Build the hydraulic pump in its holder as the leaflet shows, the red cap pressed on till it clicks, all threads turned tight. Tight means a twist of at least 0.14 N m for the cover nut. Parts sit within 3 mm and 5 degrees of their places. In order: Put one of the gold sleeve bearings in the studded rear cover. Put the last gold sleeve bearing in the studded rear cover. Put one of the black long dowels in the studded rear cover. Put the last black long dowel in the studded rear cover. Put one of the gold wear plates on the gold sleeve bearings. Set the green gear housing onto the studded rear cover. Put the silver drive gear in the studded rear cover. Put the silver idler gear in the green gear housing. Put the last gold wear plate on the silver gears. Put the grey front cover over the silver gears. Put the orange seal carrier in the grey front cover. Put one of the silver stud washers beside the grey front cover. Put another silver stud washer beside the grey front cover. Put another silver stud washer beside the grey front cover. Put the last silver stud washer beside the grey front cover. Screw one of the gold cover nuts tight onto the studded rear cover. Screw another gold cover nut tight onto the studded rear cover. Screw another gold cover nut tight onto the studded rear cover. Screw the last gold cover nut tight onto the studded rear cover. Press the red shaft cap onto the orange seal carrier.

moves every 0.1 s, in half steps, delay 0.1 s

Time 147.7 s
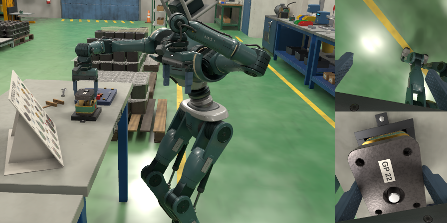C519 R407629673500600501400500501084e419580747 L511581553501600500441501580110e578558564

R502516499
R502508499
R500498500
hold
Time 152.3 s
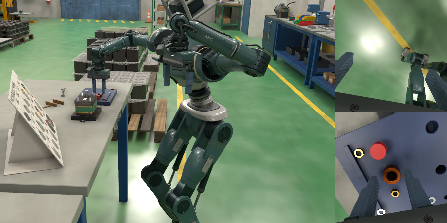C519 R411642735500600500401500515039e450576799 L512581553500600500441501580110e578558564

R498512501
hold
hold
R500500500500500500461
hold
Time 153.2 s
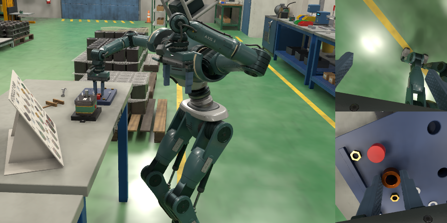C519 R410644735500600500401500515027e450576798 L512581553500600500441501580110e578558564

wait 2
R501486496500502500500
R500468489500506500500
R497448473500516500500
R497436455502526499500
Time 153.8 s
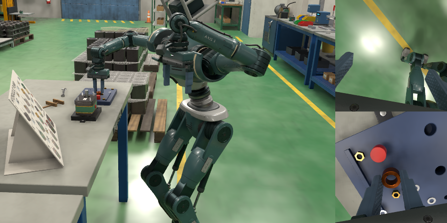C519 R410639733500600500402500519027e449576798 L512581553500600500441501580110e578558564

R495436432502540499500e449504457
R494444411500552500500e436500438
R491452397500560500500
R491458391500566500500
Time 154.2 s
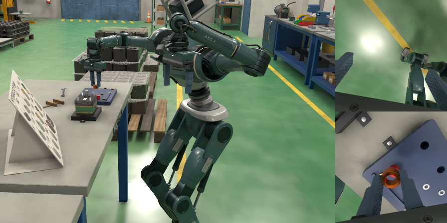C519 R409626716500600500413500550027e439577788 L512581553501600500441501580110e578558564

R492462386500570500500
R492462386500568500500
R494468398500560500500
R494474411501554502500
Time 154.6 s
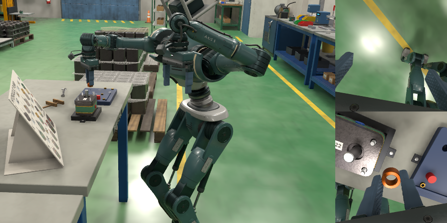C519 R407617691500600500449500586027e424577766 L511581553501600500441501580110e578558564

R494486434499542503500
R497494455498528501500
R498502475500516500500
R499506490
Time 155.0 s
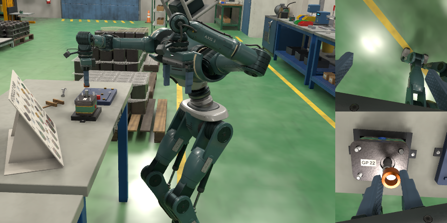C519 R406615678500600500475500597027e420575751 L512581553501600500441501580110e578558564

R499506498
hold
R500502500
hold
hold
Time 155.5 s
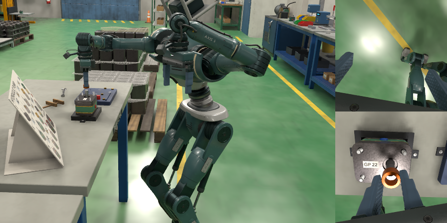C519 R406616677500600501476499597027e419576750 L512581553500600500441501580110e578558564

R502504499
R501508497500502500500
R499514498
R499520498
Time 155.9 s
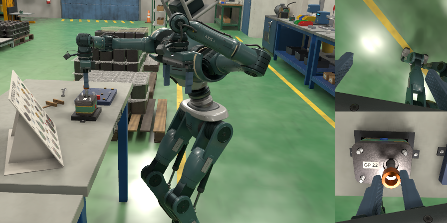C519 R406617677500600501477499597027e419576750 L512581553500600500441501580110e578559564

R500528500
R500534500
R500538500
R500536500
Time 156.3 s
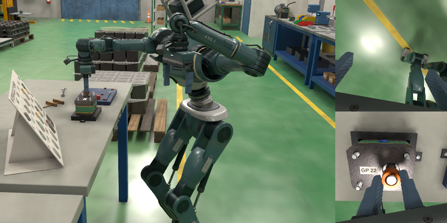C519 R406624677500600501477499597027e420579750 L512581553500600500441501580110e578559564

R500528500
R500518500498500501500
hold
hold
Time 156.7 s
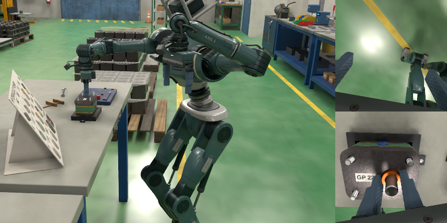C519 R406629677499600500477500597027e420581751 L512581553500600500441501580110e578559564

R500502500500500500510
hold
hold
hold
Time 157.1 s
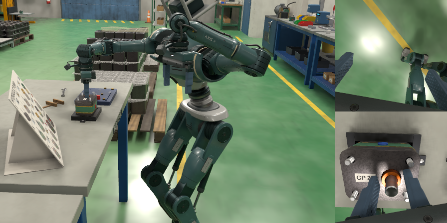C519 R406629677499600500476500597037e420581751 L512581553500600500441501580110e578559564

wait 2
R500484500
R500464500e497478499
R501438504
R500422511502502499500
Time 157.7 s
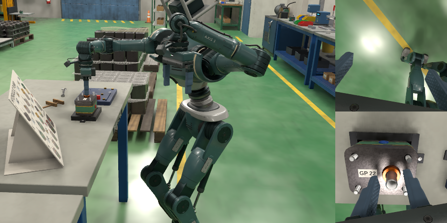C519 R406624677499600500476500597037e420579751 L512581553501600500441501580110e578559564

R499434526502504499500
R498458543500508500486
R497490565500510500500
R497518582500514500500
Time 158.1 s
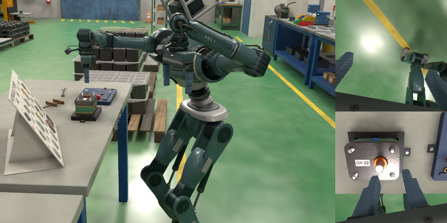C519 R406612682499600500480500598034e420574755 L512581553500600500441501580110e578559564

R497542594499516498500
R495554601499516498500
R496558603500516500500
R496558603500518500500
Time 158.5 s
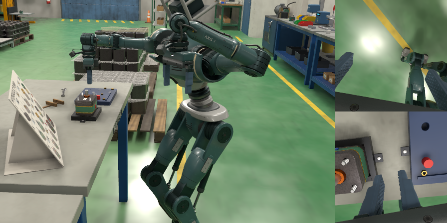C519 R405621705500600500492500600023e428577774 L512581553500600500441500580110e578559564

R496558603500518500500
R496558603502516499500
R498554596502516499500
R497548588500514500500
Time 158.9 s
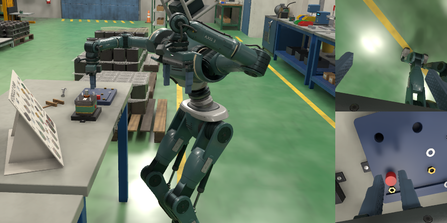C519 R405634729500600500505500600023e442578791 L512581553500600500441500580110e578559564

R496540572500512500500
R497532558500510500500
R499520539500506500500
R498512524500504500500
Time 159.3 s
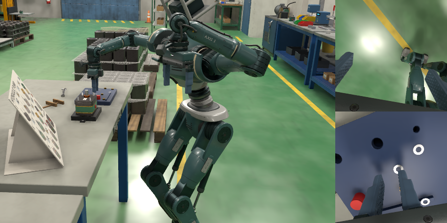C519 R404642744500600500514500599023e452576800 L512581553500600500441500580110e578559564

R499506509
hold
R500500500
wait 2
R500504500
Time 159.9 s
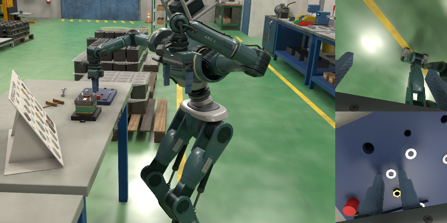C519 R404643746500600500515500599023e453575801 L512581553500600500441501580110e578559564

R500508500
R499514498
R497516499500502500500
R498514501
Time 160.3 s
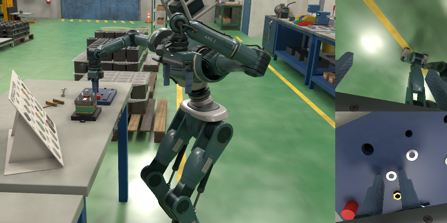C519 R404645745500600500515500599023e453575801 L512581553500600500441501580110e578559564

R501510502
R500506500
hold
hold
R500504500500500500497
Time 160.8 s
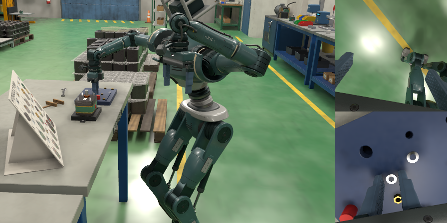C519 R404647746500600500516500599023e453576800 L512581553500600500441500580110e578559564

hold
hold
R500504500500500500497
hold
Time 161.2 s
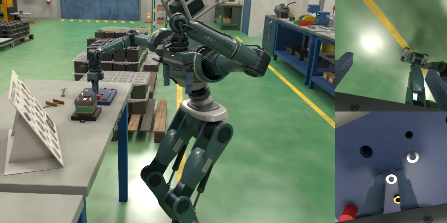C519 R404647746500600501516500599017e453576800 L512581553500600500441500580110e578559564

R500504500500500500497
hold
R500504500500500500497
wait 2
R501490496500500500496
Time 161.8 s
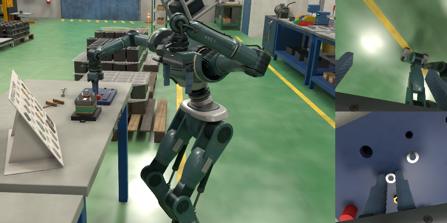C519 R404647745500600501516500599014e453576800 L512581553500600500441500580110e578559564

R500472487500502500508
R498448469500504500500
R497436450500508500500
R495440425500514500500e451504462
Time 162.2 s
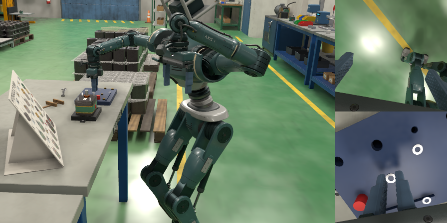C519 R403639741499600500518500598014e451576800 L512581553500600500441501580110e578559564

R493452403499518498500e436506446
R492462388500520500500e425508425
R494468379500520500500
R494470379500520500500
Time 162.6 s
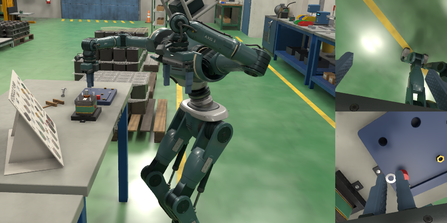C519 R402629718500600500532500595015e438577788 L512581553501600500441501580110e578559564

R492470380500522500500
R493476390500520500500
R494482405500518500500
R495488425498514501500
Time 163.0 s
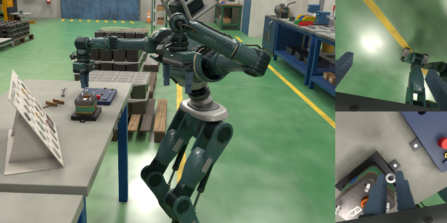C519 R400623693501600501546499589014e425578766 L511581553501600500441501580110e578559564

R497496448499510503500
R498504471
R500508487
R499506496
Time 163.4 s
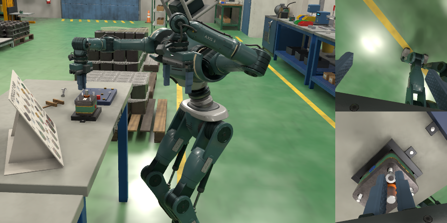C519 R400622683500600500552500586014e421578755 L512581553501600500441501580110e578559564

hold
hold
hold
R501504502
R501508502
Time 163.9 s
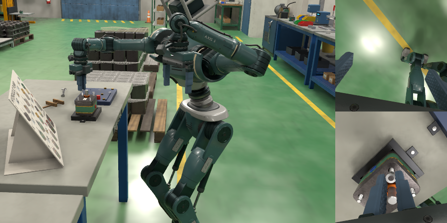C519 R400623683500600500551500586014e421579755 L512581553500600500441501580110e578559564

R501510502
R501512502500502500500
R501514502
R500512500
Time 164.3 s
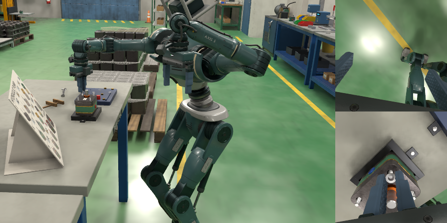C519 R400625683500600500552500585014e421579755 L512581553500600500441501580110e578559564

R500514500
R500518500
R500514500
R500510500
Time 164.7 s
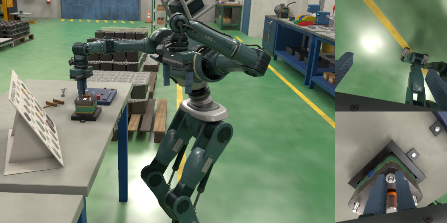C519 R400629683500600500552500585014e421581755 L512581553500600500441501580110e578559564

hold
R500502500
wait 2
R500502500500500500510
R500502500500500500507
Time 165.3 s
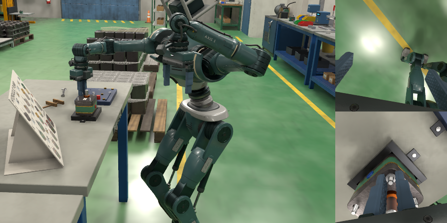C519 R400629683500600500552500585014e421581755 L512581553500600500441501580110e578559564

hold
hold
hold
hold
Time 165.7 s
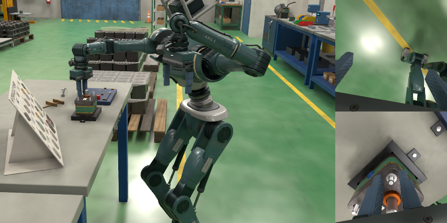C519 R400629683500600500552500585022e421581755 L512581553500600500441501580110e578559564

hold
hold
R500484500
R501466504
R501448515500496500500
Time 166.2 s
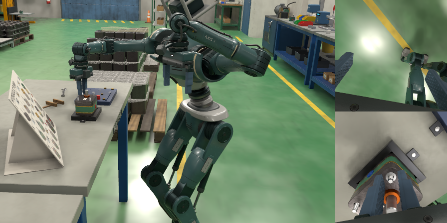C519 R400628683500600500552500585021e421581755 L511581553501600500441501580110e578559564

R498442530500492500500
R498458554500486500500
R499486575500480500500
R499518594499474498500
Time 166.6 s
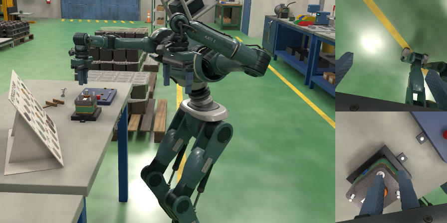C519 R400617692499600500545500589021e422577761 L512581553500600500441500580110e578559564

R497540607499472498500
R498550615500470500500
R498552615500470500500
R500550614502470499500
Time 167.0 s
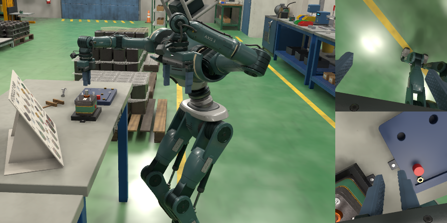C519 R399626716500600500525500597021e432578781 L511581553500600500441500580110e578559564

R498550615502468499500
R498548609500470500500
R498546603498474501500
R498538585500478500500
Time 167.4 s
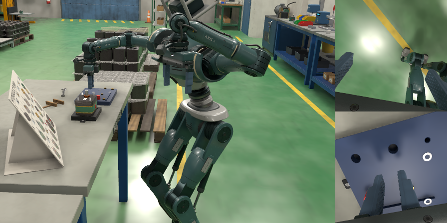C519 R399637741500600500502500600021e447576796 L512581553500600500441500580110e578559564

R498528566500482500500
R499520545500486500500
R499512526500492500500
R500506511
